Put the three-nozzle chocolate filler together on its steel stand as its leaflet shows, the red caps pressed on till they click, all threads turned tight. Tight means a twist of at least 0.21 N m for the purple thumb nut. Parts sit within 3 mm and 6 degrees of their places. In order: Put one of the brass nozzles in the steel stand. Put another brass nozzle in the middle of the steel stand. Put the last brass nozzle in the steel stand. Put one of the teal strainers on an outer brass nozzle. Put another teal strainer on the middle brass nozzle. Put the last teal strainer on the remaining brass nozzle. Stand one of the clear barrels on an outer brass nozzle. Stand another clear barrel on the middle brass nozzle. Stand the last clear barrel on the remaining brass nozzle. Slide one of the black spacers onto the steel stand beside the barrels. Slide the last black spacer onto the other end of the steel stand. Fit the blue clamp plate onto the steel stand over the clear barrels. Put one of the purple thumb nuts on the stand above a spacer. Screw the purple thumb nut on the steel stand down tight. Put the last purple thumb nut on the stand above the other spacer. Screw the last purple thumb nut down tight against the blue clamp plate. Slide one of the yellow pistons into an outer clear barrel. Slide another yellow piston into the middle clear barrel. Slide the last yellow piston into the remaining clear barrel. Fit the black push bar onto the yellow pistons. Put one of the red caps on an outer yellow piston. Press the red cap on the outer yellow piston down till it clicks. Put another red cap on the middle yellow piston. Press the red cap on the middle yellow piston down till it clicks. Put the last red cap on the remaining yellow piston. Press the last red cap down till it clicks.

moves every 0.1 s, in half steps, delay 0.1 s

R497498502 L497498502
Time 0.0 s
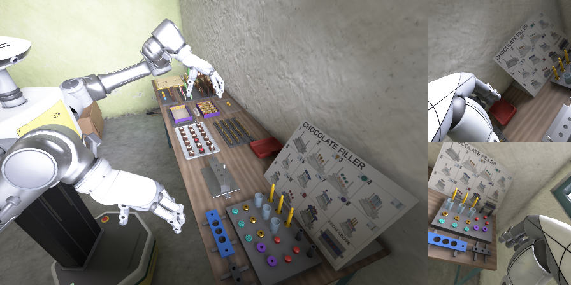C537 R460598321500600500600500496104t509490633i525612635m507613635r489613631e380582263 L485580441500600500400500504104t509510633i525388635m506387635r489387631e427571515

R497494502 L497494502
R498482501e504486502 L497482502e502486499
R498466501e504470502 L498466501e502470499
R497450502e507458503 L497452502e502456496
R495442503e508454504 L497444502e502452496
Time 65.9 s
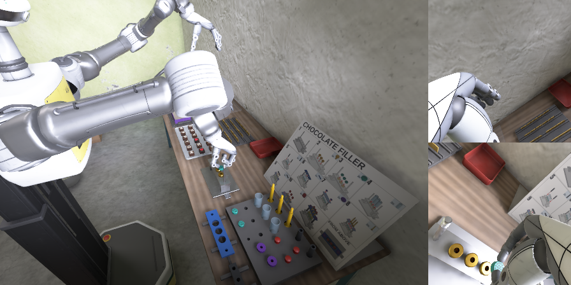C537 R499647409479595477595526520005t517536623i519566624m507549568r489546561e487536348 L487554500500600500406500467104t509510633i525388635m506387635r489387631e396546535

Rt501503499i500498499m500499502r500499501
Rm500499503r500499503
Rm500499504
Rr500499503
hold
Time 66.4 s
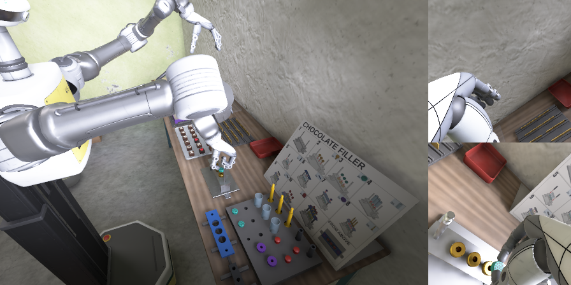C537 R499649409479595478595525520005t517536623i518566623m507548571r489545563e487537348 L486554500500600500406500467104t509510633i525388635m506387635r489387631e396546535

R499498496
hold
hold
hold
R496506498501500497500
R496512498503500493500e500506514
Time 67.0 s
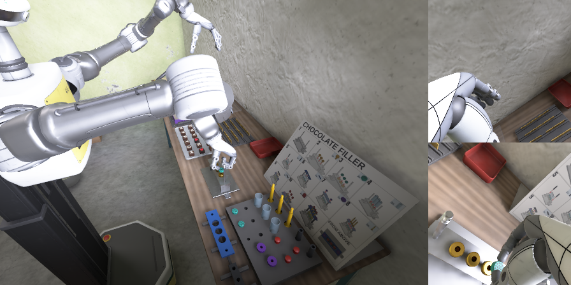C537 R499649408479595478595525520005t517536623i518566623m507548572r489544565e487537348 L487554500500600500406500467104t509510633i525388635m506387635r489387631e396546535

R496516498e500508514
R499514498
R499514498
R499510498
R499506498
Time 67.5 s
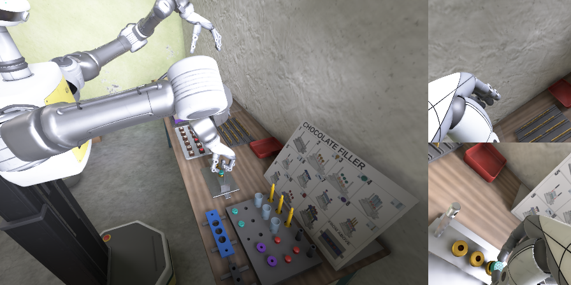C537 R499652408482596479595523520005t517536623i518566623m507548572r489544565e487538350 L487554501500600500406500467104t509510633i525388635m506387635r489387631e396546535

hold
hold
hold
Rt500502499i500499499
Rt500500501i500499500
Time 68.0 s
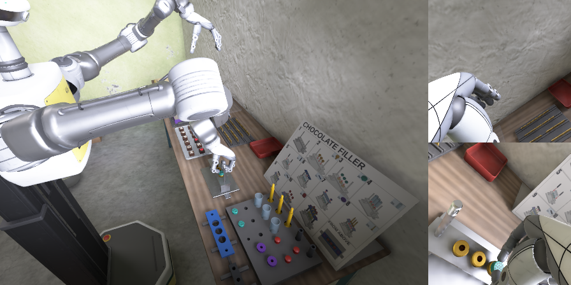C537 R499653408482596479595523520005t517536623i518566623m507548572r489544565e487539350 L487554500500600500406500467104t509510633i525388635m506387635r489387631e396546535

Rt500499500i500501500
hold
Rt500498499i500502500
Rt500498500i500502500
Rt499494500i499505500m500499503r500499503
Rt499494500i499505500m500499505r500499505
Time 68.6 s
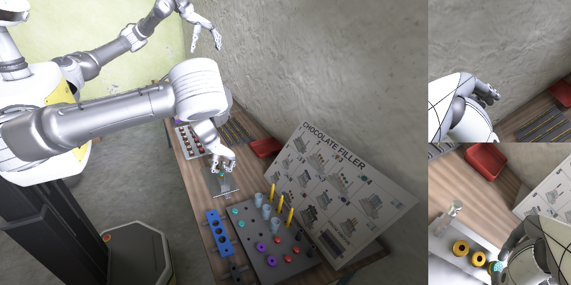C537 R499653408482596479595523520008t517534623i518569623m507548572r489544565e487539350 L487554500500600500406500467104t509510633i525388635m506387635r489387631e396546535

Ri499503500m500500506r500499505
Ri500501500
R498488497t500498499i500502500m499500503r500500502
R498466497
R500442493t500499500
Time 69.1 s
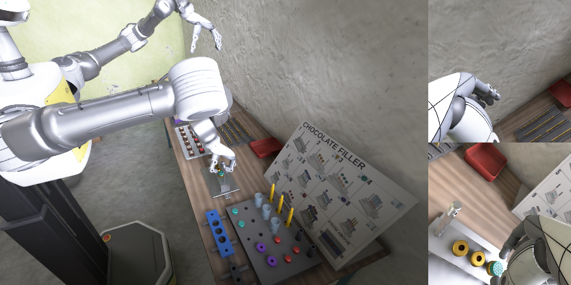C537 R499652408482596479595523520017t516528622i518574623m507547579r489543571e487539350 L487554501500600500406500467104t509510633i525388635m506387635r489387631e396546535

R503424486
R505426472
R510438462
R516460445501498502500
R522480429
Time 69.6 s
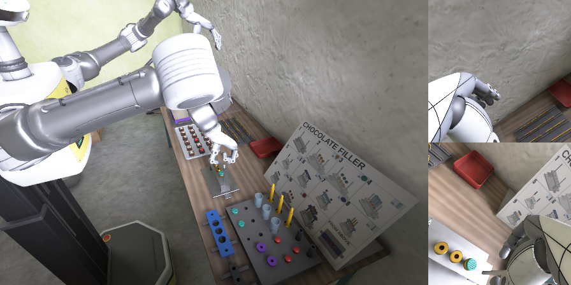C537 R500637404482596479595522520018t516527622i518575624m506547580r489543571e485527341 L486554501500600500406500467104t509510633i525388635m506387635r489387631e396546535

R526500414504500502500e493496420
R528518406504500502500
R530532402
R528542403501498502500
R527550409503498501500
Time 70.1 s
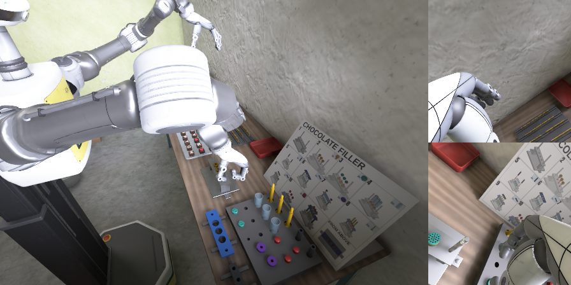C537 R507639381481596481595523522018t516527622i518575624m506547580r489543571e482527320 L487554500500600500406500467104t509510633i525388635m506387635r489387631e396546535

R525556413503500501500
R522558419503500501500e496536455
R521558428501500502500e497534463
R516550443e501532480
R512542460
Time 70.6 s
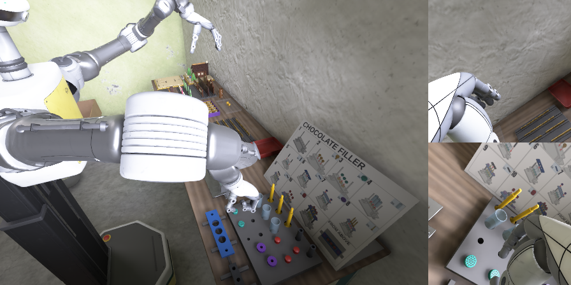C537 R514654360479596483594524523018t516527622i518575624m506547580r489543571e480535305 L487554500500600500406500467104t509510633i525388635m506387635r489387631e396546535

R505526479502500499500
R500510493
hold
R497498499
hold
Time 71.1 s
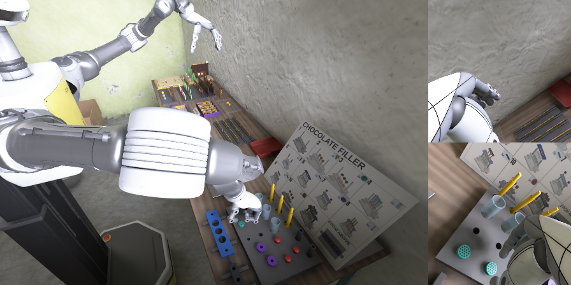C537 R515659356480597484594524523018t516527622i518575624m506547580r489543571e480539303 L487554500500600500406500467104t509510633i525388635m506387635r489387631e396546535

R497502499
R497506499
R497510499
R498514501
R498516501
R497516499
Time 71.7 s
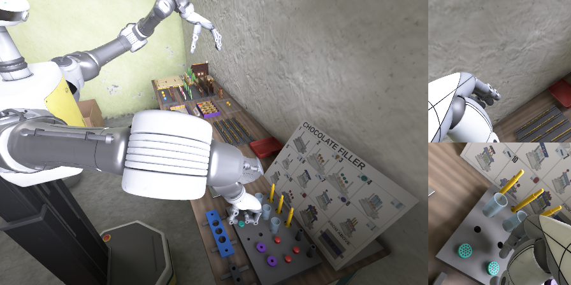C537 R515661356480597484594524523018t516527622i518575624m506547580r489543571e481540304 L487554500500600500406500467104t509510633i525388635m506387635r489387631e396546535

R497514499
R497510499
hold
hold
Ri499502502
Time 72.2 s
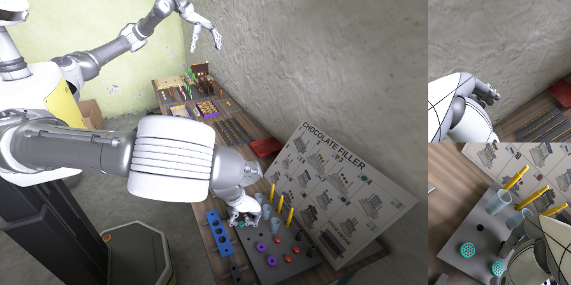C537 R515664356480597484594523523017t516527622i518573622m506547580r489543571e482543304 L487554500500600500406500467104t509510633i525388635m506387635r489387631e396546535

Rt500502500i499500502
Rt501505500i500497502
R496504498t501505500i500497501
Rt501505500i501496501
Rt501505500i501496501
Rt501505500i500496501
